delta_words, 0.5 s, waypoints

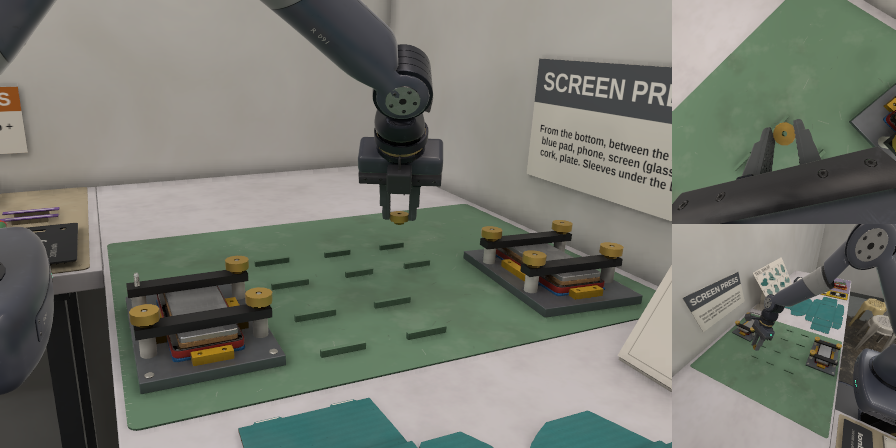R 96 251 842, 7 86 50, 99 0 -14, 27. Base. Camera 320, 0 31 95, 100 -1 0

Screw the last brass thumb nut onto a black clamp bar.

R left 123 up 14 near 87 ccw 33 close 5 B500500500
